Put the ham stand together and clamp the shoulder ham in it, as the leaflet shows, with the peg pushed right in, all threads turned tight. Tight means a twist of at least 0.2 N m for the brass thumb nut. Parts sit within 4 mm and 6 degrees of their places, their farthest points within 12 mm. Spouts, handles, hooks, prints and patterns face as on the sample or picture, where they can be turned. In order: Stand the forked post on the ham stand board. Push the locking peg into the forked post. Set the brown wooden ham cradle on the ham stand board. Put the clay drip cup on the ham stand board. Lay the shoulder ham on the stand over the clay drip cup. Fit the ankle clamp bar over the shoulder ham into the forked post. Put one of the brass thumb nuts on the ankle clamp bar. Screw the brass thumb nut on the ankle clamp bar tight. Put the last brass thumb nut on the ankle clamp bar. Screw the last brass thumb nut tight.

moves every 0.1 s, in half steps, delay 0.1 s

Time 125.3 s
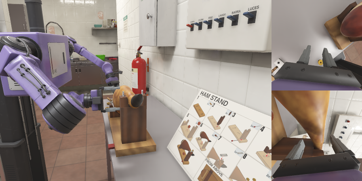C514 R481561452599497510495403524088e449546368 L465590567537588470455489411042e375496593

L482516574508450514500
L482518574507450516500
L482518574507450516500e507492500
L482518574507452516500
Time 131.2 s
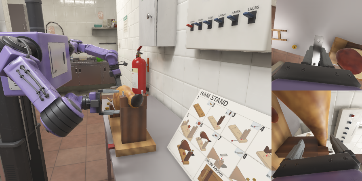C514 R479565450600501506500401516088e447548368 L469572558519598509536502407027e386501595

L534430378501506498500
L535432376e625568481
L535436373501506498500
L533438372500504500500
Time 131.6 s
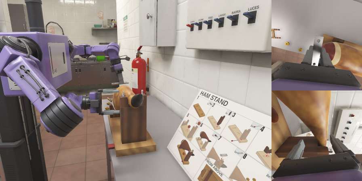C514 R479565450600501506500401516088e447548368 L475561539520598509533502406027e403510595

L533442372500504500500
L532442369500504500500
L532446369500506500500
L532448366
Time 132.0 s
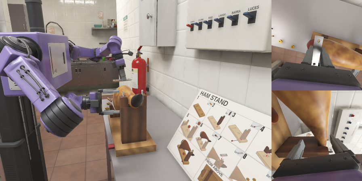C514 R479565450600501506500401516088e447548368 L479553522520598509531502405027e425517586

L532454366498506499500
L532458366
L530462365498506499500e597482391
L531466364
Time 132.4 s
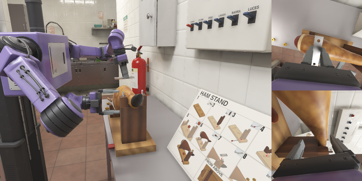C514 R479565450600501506500401516088e447548368 L485545498520598508529502404027e445515572

L530472361499506497500
L529476360
L529484360498504496500
L528490362497504498500
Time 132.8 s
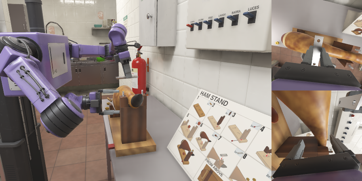C514 R479565450600501506500401516088e447549368 L490540476521597508526502404027e458511553

L524498371497506498500
L520502385
L515504412497504498500
L510506438
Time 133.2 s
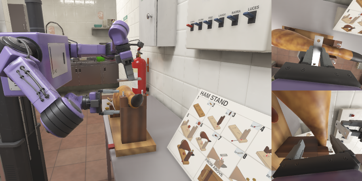C514 R479565450600501506500401516088e447549368 L493540456522597507524501403027e464509533

L507504467
hold
hold
L501500498
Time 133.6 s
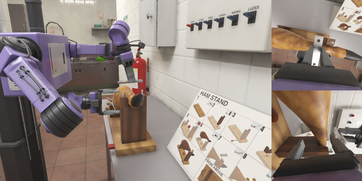C514 R479565450600501506500401516088e447548368 L494541450522597506523500403027e464509526

hold
hold
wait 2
L500500493
L503502480
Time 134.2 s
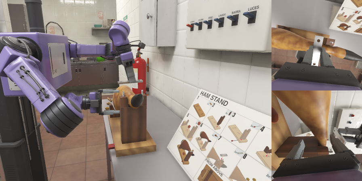C514 R479565450600501506500401516088e447548368 L494541450522597505523500403027e464509526

L509508459
L514512440501502498500
L515516431e496514431
L513518435e495512433
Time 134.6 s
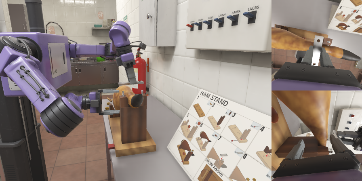C514 R479565450600501506500401516088e447548368 L496542445522597506523500403027e465509521

L509516451
L505512470
L502506485
L501502494498500499500
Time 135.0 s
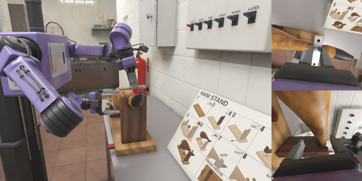C514 R479565450600501506500401516088e447548368 L497545436523597506522501403027e464511512

L499500497
hold
hold
hold
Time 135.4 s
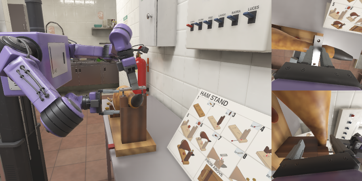C514 R479565450600501506500401516088e447548368 L497545436523597505522500403027e464512511

hold
L500504500
L500508500
L500512500
L500512500
L499514502
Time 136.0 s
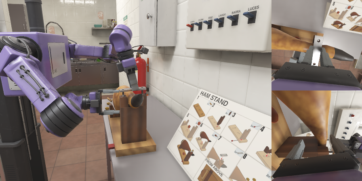C514 R479565450600501506500401516088e447548368 L497546435523597505522500403027e464512511

L499514502
L499514502
L500514500
L500514500
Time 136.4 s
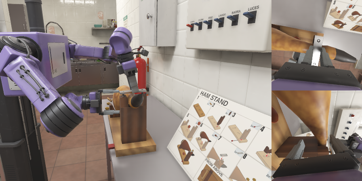C514 R479565450600501506500401516088e447548368 L497549436523597505522500403027e463514512

L498514499
L498512499502500501500
L500512500
L500508500
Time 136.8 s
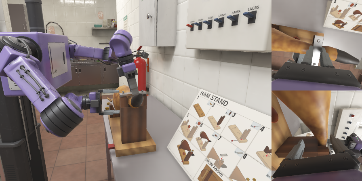C514 R479565450600501506500401516088e447548368 L497551436523597505522500403027e463515512

hold
hold
L500498500500500500500
hold
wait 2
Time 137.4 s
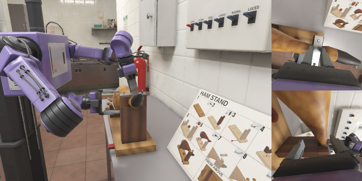C514 R479565450600501506500401516088e447548368 L497552435522597506522501403027e463515511

hold
hold
L499500502501500498515
hold
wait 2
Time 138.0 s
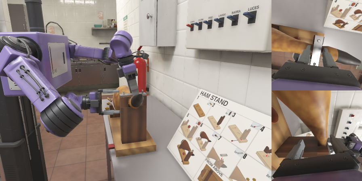C514 R479565450600501506500401516088e447548368 L497551436523597506523501403042e463515512

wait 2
L500492500
L500480500
L496462507
L488450519501498503500
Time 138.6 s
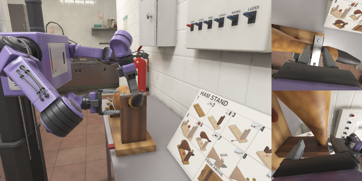C514 R479565450600501506500401516088e447548368 L497551436523597506523501403042e463515512

L475450543
L462456568503498507500
L451472594504496509500
L443484613504494512500
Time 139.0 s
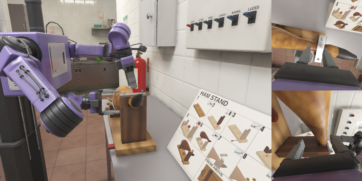C514 R479565450600501506500401516088e447548368 L495543441522597507523501403042e464510517

L442496627504492512500
L442502634505490510500
L444508635504488509500
L448512635504488509500
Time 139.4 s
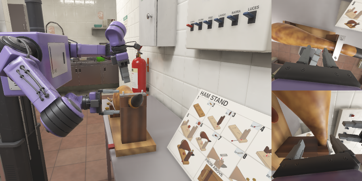C514 R479565450600501506500401516088e447548368 L487541456517598508526504403042e464510534

L450516636504486509500
L453520636502484508500
L454524637502482508500
L457528636500482507500
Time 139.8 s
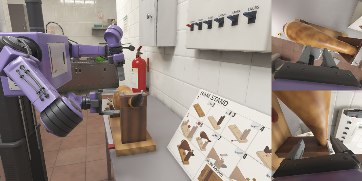C514 R479565450600501506500401516088e447548368 L479543480512599511533506406042e458512554

L458532634500482507500
L459536633501480506500
L460540631500480504500
L461544629500478504500
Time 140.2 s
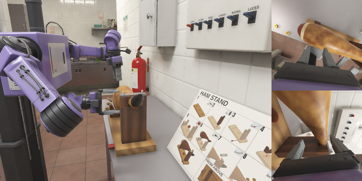C514 R479565450600501506500401516088e447548368 L472548501508599511542507409042e444515572

L461546629498478503500
L461550627498478503500
L460552624498478503500
L461556622498478503500
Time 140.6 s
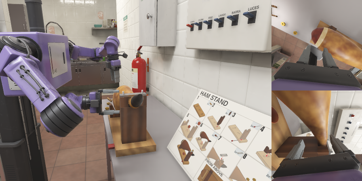C514 R479565450600501506500401516088e447548368 L467555521504599510552507415042e424517587

L460560621498478503500
L461562619497476501500
L459566618496476500500
L460568617496476500500
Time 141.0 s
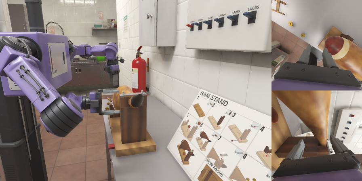C514 R479565450600501506500401516088e447548368 L461565541502600509562506421042e401509595

L459572614496476500500
L460574612494476501500
L459576611493476500500
L458576608493476500500e447464486
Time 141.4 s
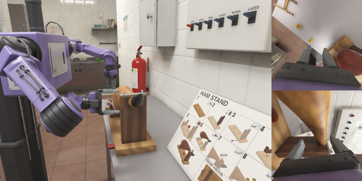C514 R479565450600501506500401516088e447548368 L456574557501600507570504429042e384499595

L456578607494476499500e461470487
L457580603494476499500
L459576595496478500500
L464568584496480500500
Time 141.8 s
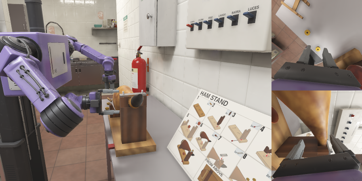C514 R479564450600501506500401516088e447548368 L448588576500600502580502440042e377494593

L472552563498486499500
L480536544498490499500
L488520523
L495510511
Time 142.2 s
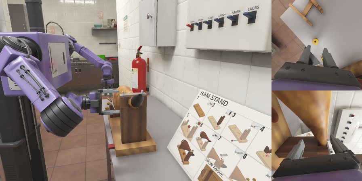C514 R479565450600501506500401516088e447548368 L444598587500600500585500448042e375495592

L498504503500498500500
hold
L500500500
hold
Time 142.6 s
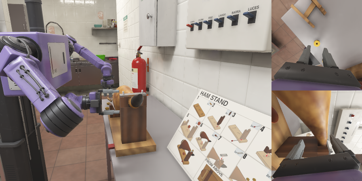C514 R479565450600501506500401516088e447548368 L443599589500600500586500449042e375495592

hold
L500504500
L500510500
L500524500
L500536500
L499550502
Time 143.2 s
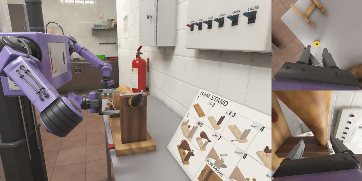C514 R479565450600501506500401516088e447548368 L443601589500600500586500449042e376495593

L499558502
L499558502
L499554502
L499540502
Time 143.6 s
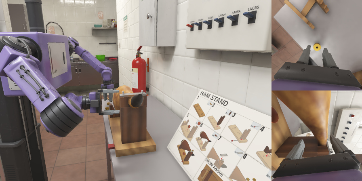C514 R479565450600501506500401516088e447548368 L443609589500600500586500449042e379499594

L499528502
L500516500
hold
L500502500500502500500
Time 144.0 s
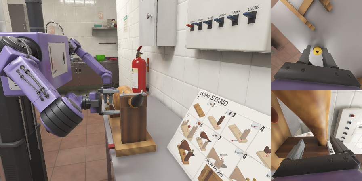C514 R479565450600501506500401516088e447548368 L443614589500600500586500449042e382502595

L500500500
hold
hold
L500500500500500500480
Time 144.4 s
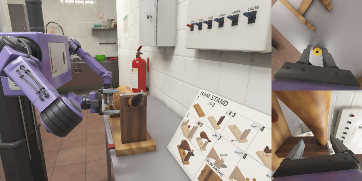C514 R479565450600501506500401516088e447548368 L443615589500600500586500448042e382502595

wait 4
L501498498500500500490
hold
hold
hold
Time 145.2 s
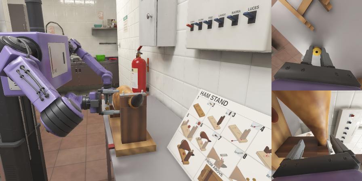C514 R479565450600501506500401516088e447548368 L443615589500600500586500448028e382502595

L500492500
L498482499
L500464493
L502448485500502500500e480472494
L507430467501506503500
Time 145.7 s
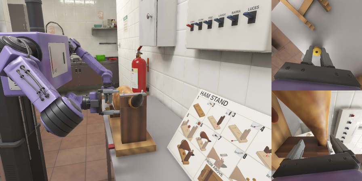C514 R479565450600501506500401516088e447548368 L443612589500600500586500448028e381501594

L511420445500510504500
L517414421499516506500
L521412402499520506500
L524412390499524506500
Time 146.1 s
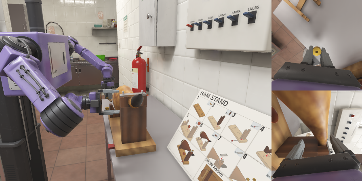C514 R479565450600501506500401516088e447548368 L445599580498600500582501443028e378497593

L525414386497526505500
L526416384496526507500
L524418383496528507500
L524418383497528505500
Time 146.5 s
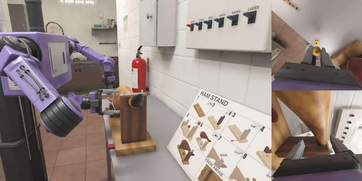C514 R479565450600501506500401516088e447548368 L448586562495600499574503433028e380498594

L524420383495530504500
L525422381495532504500
L526424379495532504500
L528426380496534502500
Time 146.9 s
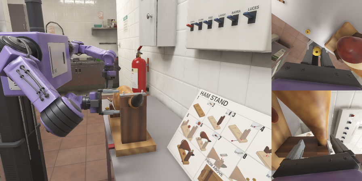C514 R479565450600501506500401516088e447548368 L452573544492600498562503421028e389504595

L527428378496534502500e626562484
L530430377494536501500
L529432374494536501500
L529436374496538500500
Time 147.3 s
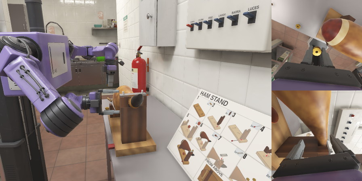C514 R479565450600501506500401516088e447548368 L457562525491600498546502411028e408513593

L529438374497538498500
L532442374497540498500
L533446372497540498500
L534450370497540498500e623490393
